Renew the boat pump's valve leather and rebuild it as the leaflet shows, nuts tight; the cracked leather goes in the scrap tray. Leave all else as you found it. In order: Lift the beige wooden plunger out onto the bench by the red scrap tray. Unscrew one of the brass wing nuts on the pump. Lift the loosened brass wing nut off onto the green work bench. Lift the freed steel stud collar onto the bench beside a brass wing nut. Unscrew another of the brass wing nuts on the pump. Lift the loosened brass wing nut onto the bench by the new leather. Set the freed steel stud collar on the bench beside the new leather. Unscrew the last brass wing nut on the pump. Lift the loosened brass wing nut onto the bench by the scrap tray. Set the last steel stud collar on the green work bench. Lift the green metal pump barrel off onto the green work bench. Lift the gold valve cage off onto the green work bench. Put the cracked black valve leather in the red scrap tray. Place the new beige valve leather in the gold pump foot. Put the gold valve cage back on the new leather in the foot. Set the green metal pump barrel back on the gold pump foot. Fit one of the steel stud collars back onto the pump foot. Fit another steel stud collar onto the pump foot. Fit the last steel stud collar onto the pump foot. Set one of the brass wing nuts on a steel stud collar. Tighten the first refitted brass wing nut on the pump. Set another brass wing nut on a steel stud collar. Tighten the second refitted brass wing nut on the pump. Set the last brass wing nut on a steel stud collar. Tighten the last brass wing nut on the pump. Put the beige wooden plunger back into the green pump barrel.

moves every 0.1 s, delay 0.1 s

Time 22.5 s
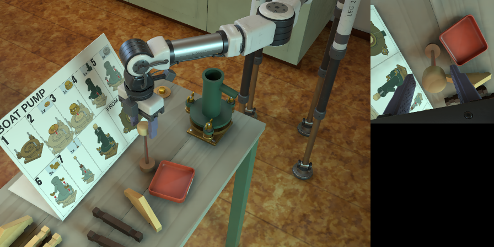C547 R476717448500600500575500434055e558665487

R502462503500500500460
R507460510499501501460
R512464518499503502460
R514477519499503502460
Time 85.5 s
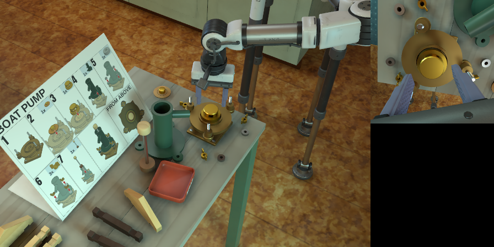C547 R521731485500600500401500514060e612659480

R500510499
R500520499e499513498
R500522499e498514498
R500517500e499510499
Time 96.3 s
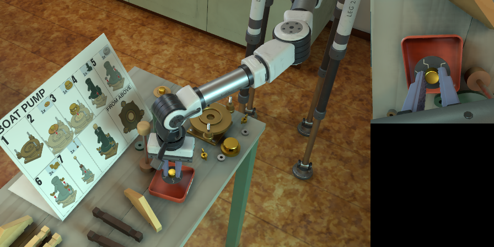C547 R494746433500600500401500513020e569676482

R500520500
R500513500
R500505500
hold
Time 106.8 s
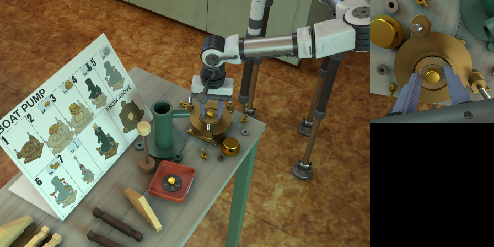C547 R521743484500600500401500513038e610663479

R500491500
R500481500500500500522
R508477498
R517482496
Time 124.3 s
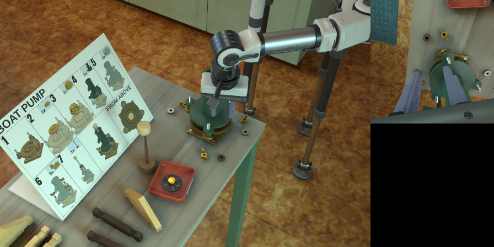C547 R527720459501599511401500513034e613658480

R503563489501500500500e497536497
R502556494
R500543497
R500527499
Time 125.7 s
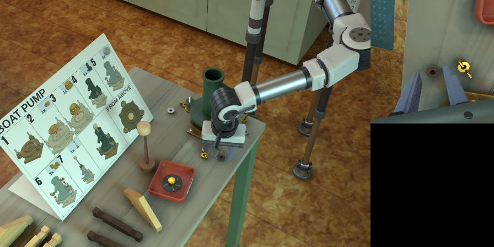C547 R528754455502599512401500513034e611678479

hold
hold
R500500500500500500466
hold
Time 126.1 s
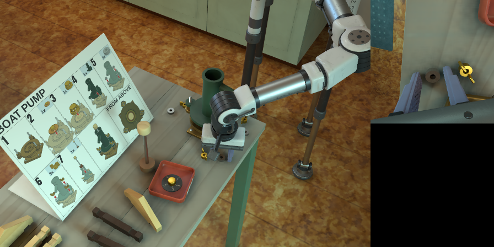C547 R528756455502599512401500513034e611679479

hold
hold
hold
hold
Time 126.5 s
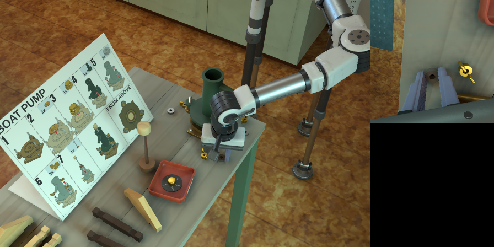C547 R528756455502599512401500513019e611679479

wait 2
R500485500
R499467501
R496447504
R492438510
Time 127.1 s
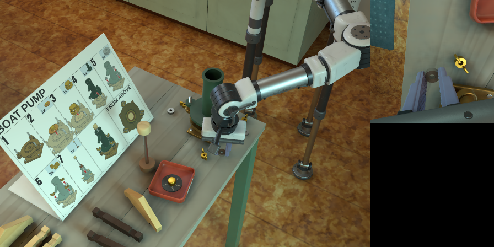C547 R528747455501599512401500513019e611676479

R484443520
R478458528
R480485526
R487507517
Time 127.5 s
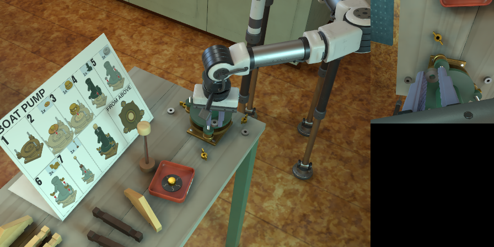C547 R521726464502599512401500513019e609664479

R494512508
hold
hold
hold
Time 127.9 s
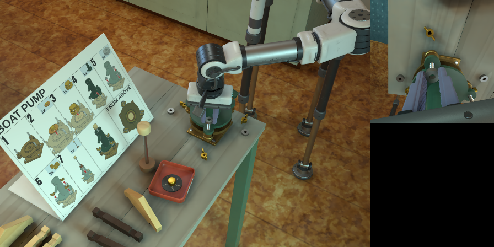C547 R519729467502599512401500513019e607665479

R500501500
R500502500
R500503500
R500505500
R500506500
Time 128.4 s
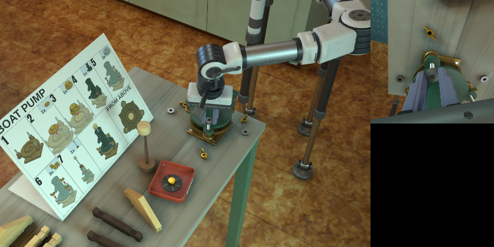C547 R519730467502599512401500513019e607665479

R500506500
R500506500e499507499
R500506500
R500506500
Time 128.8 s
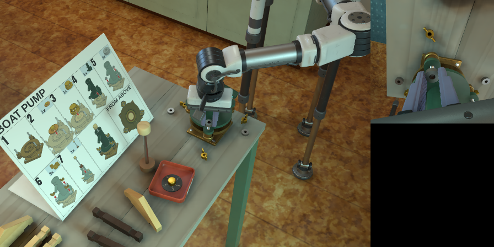C547 R519733467502599512401500513019e607667479

R500506500
R500505500
R500506500
R500506500
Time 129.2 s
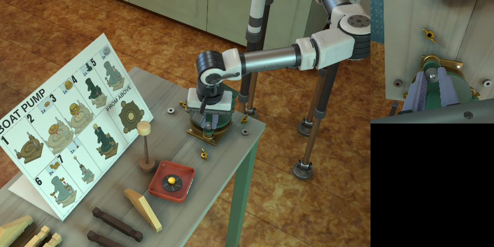C547 R519735467502599512401500513019e607668478

R500506500
R500504500
R500502500
hold
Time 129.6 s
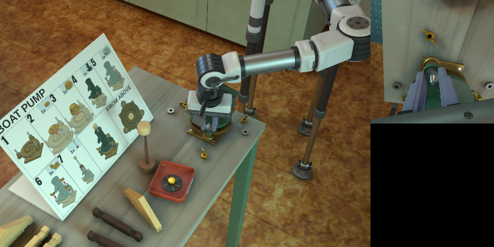C547 R519737467502599512401500513019e607669478

hold
R500501500500500500515
hold
hold
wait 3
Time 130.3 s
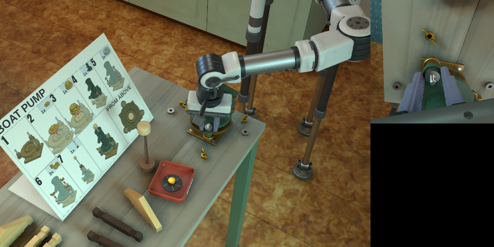C547 R519737467502599512401500513034e607670478

R500498500
R500489500
R500477500
R500464500
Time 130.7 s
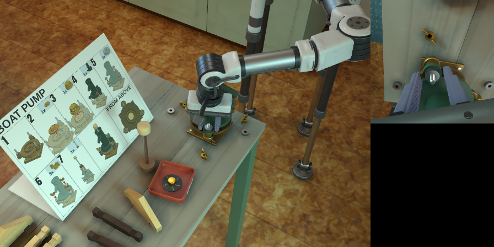C547 R519736467502599512401500513034e607669478

R498455501500502500500
R495449502500506500500
R490451504499511501500
R486467506499516501500
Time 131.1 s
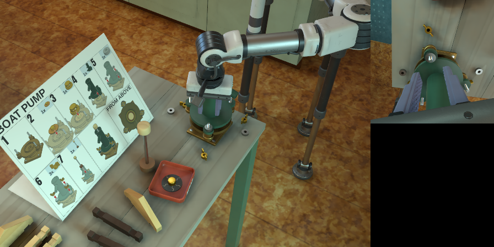C547 R518719467502599512401500517034e606660479

R483487507499520501500
R484503507499520500500
R484513507499521501500
R479524512498530501500
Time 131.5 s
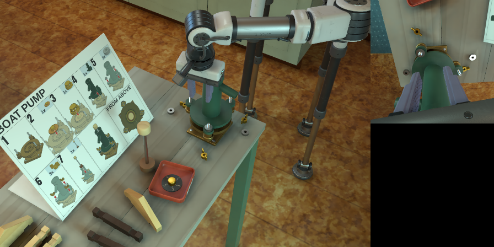C547 R512710470503600509409499541034e600656479

R473533519498541501500
R471538526498549500500
R474540530499551500500e470522501
R478541533499552499500e473524502
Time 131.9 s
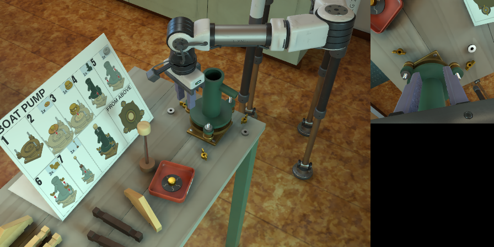C547 R502723477506600504443500582034e590662479

R482541536499552498500
R485539538500552497500
R488537538500549497500
R492530531500539497500
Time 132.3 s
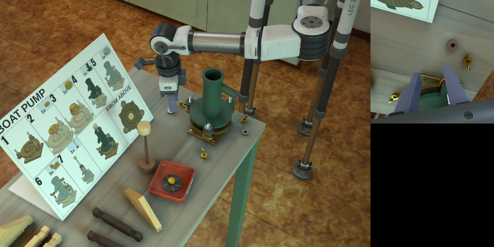C547 R494740492509600497515501599034e578671480

R496520522500526498500
R498510511501513499500
hold
R500500500500500500500
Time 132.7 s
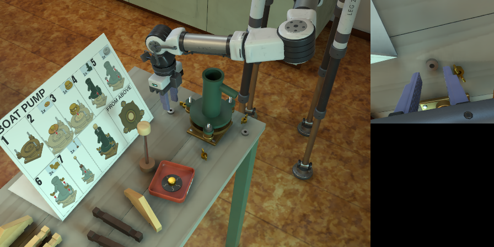C547 R492749501510599493554500584034e572674481

hold
R500502500
R500510499
R500517499
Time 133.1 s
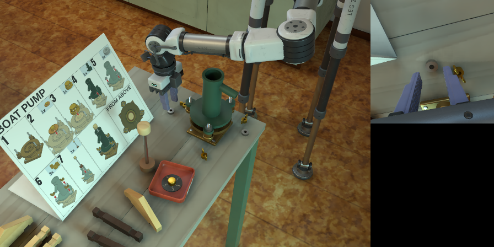C547 R492749502510599493554500584034e572674481

R500518500
R500514500
hold
hold
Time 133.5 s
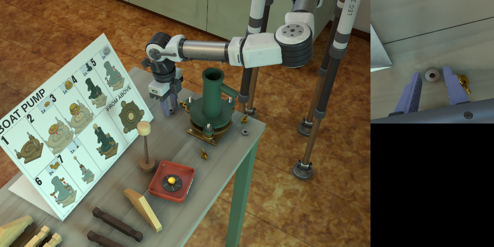C547 R491756501510599493554500584034e571678482

R500500500500500500466
hold
hold
hold
hold
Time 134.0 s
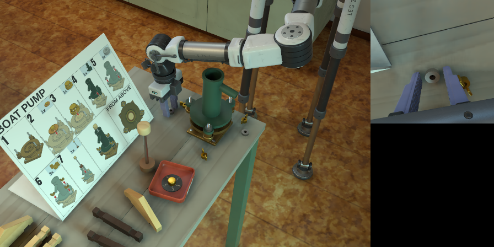C547 R491756501510599493554500584032e571678482

hold
hold
hold
R500485500
R501467499
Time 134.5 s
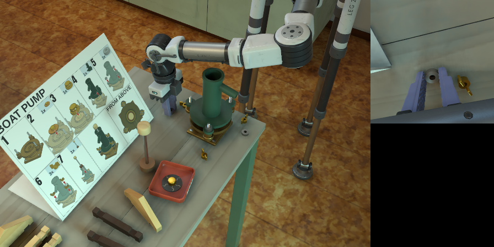C547 R491756501510599493554500584021e571678482

R506447497
R513437494
R525442487
R534458483e538480494
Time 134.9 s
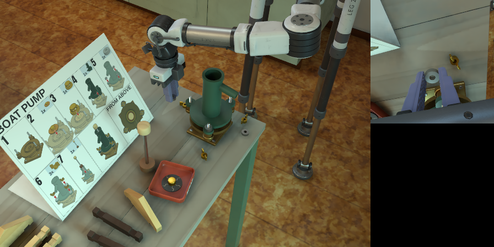C547 R494737500510599493554501584021e576668481

R531486484
R521507489
R510512495
hold
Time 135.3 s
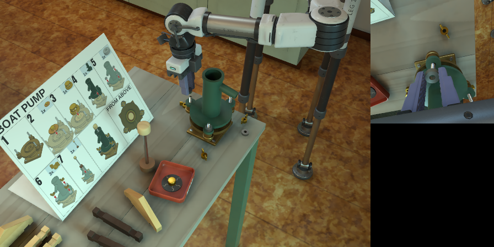C547 R506729494510599493554500584021e589663479

hold
hold
R500501500
R500502501
R500503501
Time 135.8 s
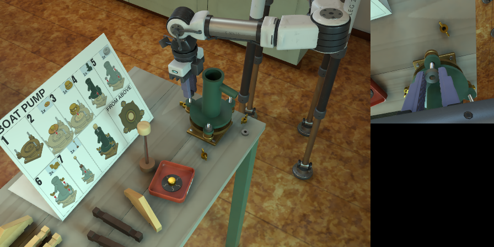C547 R506730494510599493554500584021e589664479

R500505500
R500506500
R500506500
R500505500
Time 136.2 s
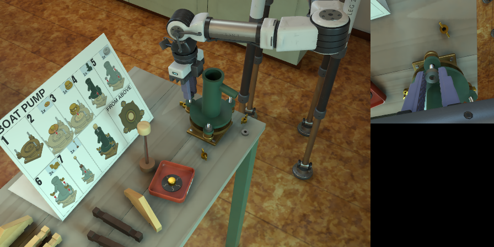C547 R507732494510599493554500584021e589665478

R500506500
R500506500
R500506500
R500506500
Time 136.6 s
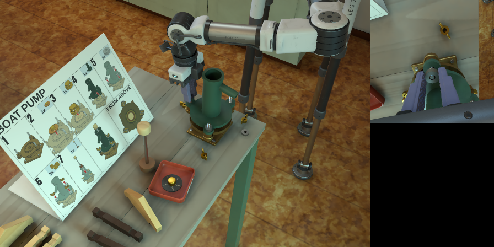C547 R507734494510599493554500584021e589666478

R500506500
R500506500
R500506500
R500505500
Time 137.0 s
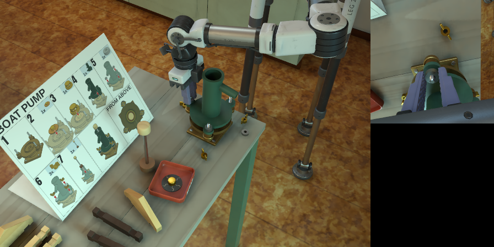C547 R507737494510599493554500584021e589667478

hold
hold
R500500500
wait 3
R500500500500500500513
hold
hold
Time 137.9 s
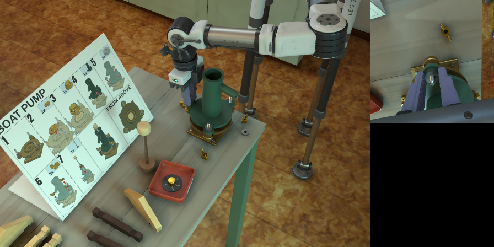C547 R506738494510599493554500584021e589668478

hold
hold
hold
R500497500
R500488500
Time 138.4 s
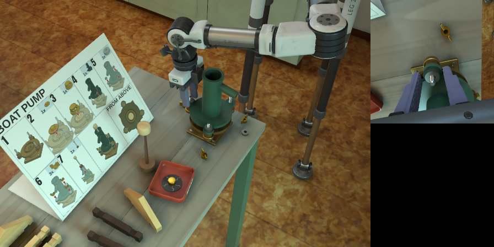C547 R506738494510599493554500584034e589668478

R500475500
R500461500
R500449500500501500500
R502439500500502500500
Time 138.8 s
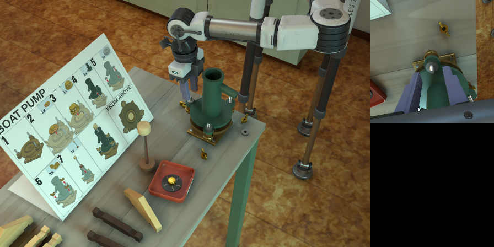C547 R506728494510599493554500584034e589663479

R504433501501504500500
R508431501501508500500
R512437502502513500500
R518452503502520500500
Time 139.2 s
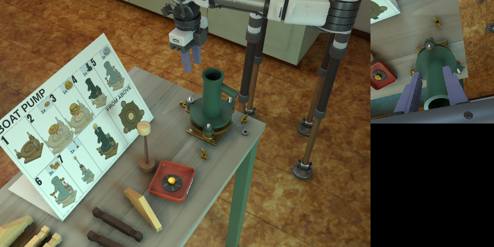C547 R508701494509599493559500581034e592649481

R522471502502524500500e524489503
R520490502502522500500e524491503
R520504502502521500500e524499501
R526515501502530500500
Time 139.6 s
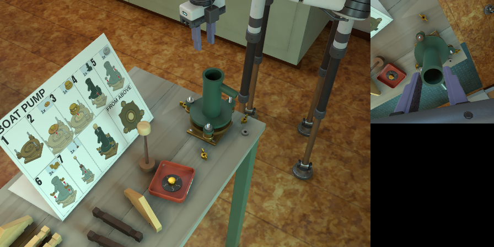C547 R516687495506600493580499560034e601643483

R535521498502541501500e544516501
R541525492501549501500e554521504
R542527487501553501500e556531506
R540528481500554501500e554538509
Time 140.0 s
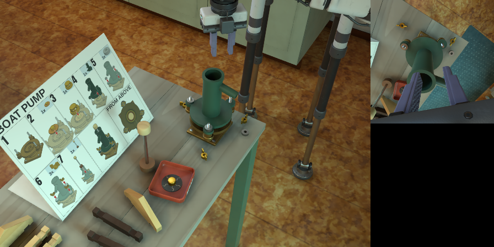C547 R530695494501600493600500510034e618649483

R535525478499549501500e546538511
R526518481499537501500e533527511
R517516485499527500500e521520508
R514521485498523500500
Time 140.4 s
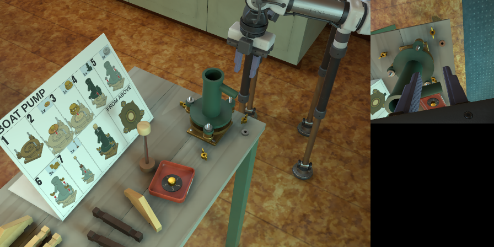C547 R544705486493600494584502445034e637664487

R514532484498522500500
R513549486498520501500
R510562490498516501500
R507568494499511500500
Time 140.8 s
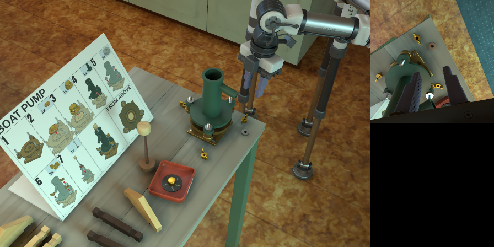C547 R549718480491599494563501422034e645674491

R504564497499506500500e505533508
R502551498e501527506
R501535499e502519505
R500518500500500500500
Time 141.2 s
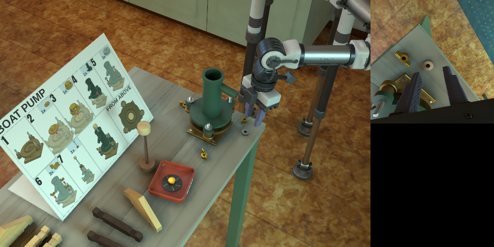C547 R551744478490599494554500416034e648687495

hold
hold
hold
R500486500
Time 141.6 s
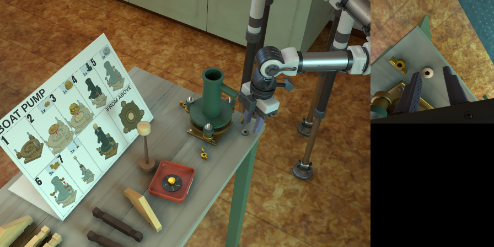C547 R551749478490599494554500416034e648690495

R500470500500499500500
R500452500500496500500
R500440500501492500500e497473494
R499432500502486501500e496470494
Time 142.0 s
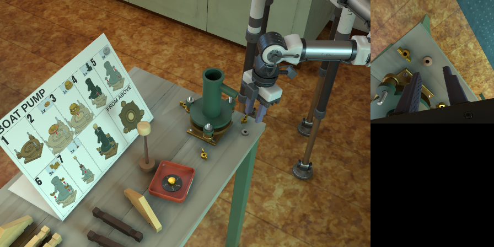C547 R551734478490599493557500418034e648684494

R499431500503480502500e495467495
R499432499504469502500
R499435499505459502500
R498445500506451503500
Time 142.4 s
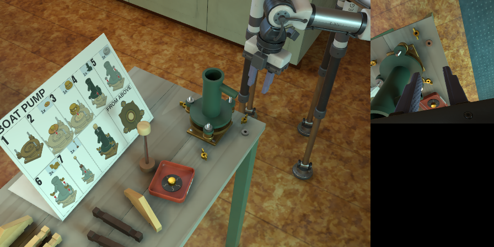C547 R551706478490599494582505443034e646670492

R498457500507447503500
R499469500507445503500
R499478500507445502500
R499485500507445502500
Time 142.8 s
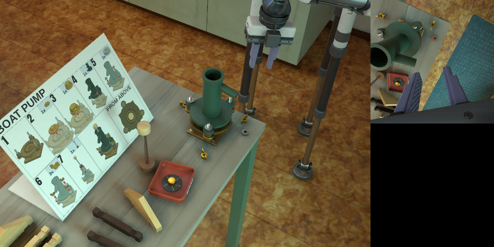C547 R551689478490599496598511515034e644656492

R498490500507445502500
R499495500507445502500
R499498500506445502500
R499501500506445502500
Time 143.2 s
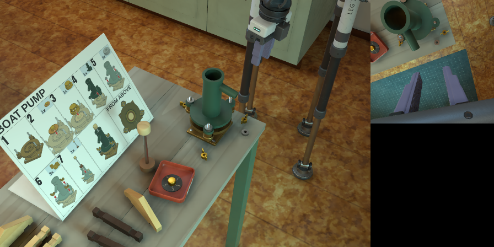C547 R550686478490599498559507581034e644647495

R499502500507445501500
R499502500507445501500e499493504
R499501500506445501500e500498502
R498502500506446500500e499504498
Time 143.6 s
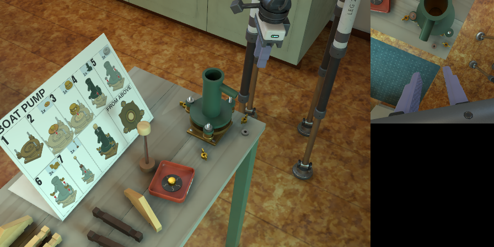C547 R549687478490599500484499599034e644640497

R499502500507446500500e499500499
R498505501507445500500e499505497
R499507500507445499500e499498500
R499512501507445499500e499504498
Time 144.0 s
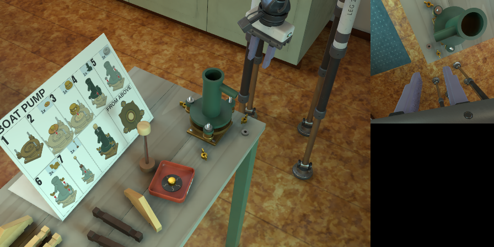C547 R549688479489599502419490558034e643641497

R499517500506445499500e500503499
R498524501506445499500
R499531500507446498500e500502499
R499542501507446498500e500515494
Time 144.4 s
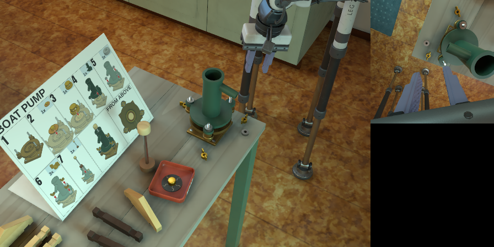C547 R548696479489599503402490482034e643641497

R499554500506448498500e499519492
R499563500505456498500
R499567501504466499500
R500568501503476499500
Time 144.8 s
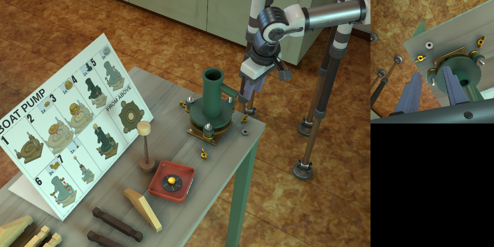C547 R548719479490599505435497424034e642647494

R500568500502483500500
R500564500501490500500
R500557500500495500500
R500541500
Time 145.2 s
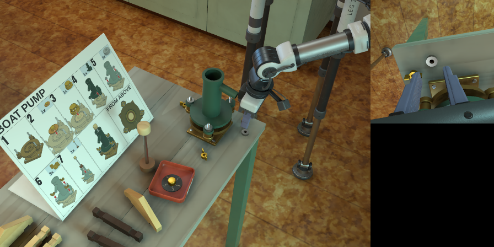C547 R547747479489599506453500412034e640658490

R500525501499499500466
R500511500
R501503500500500500500
hold
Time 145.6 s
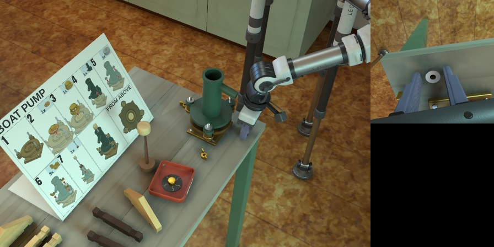C547 R547756479489599505454500411027e638665488

hold
hold
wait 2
R500486500
R500470500500501500500
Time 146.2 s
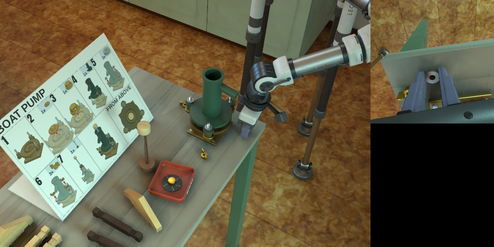C547 R548756479489599506454500411021e638665488

R500451500499503500500e507476507
R500439501499507500500
R500432503499513501500
R501431505498521501500
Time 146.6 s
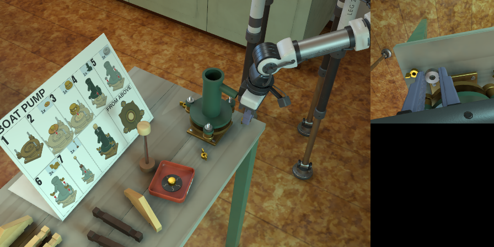C547 R548738479489599505450499413021e641656491

R502438507497533501500e508479511
R502449508495544501500e507491507
R502468509495548502500e506503503
R502485509495547502500e505510500
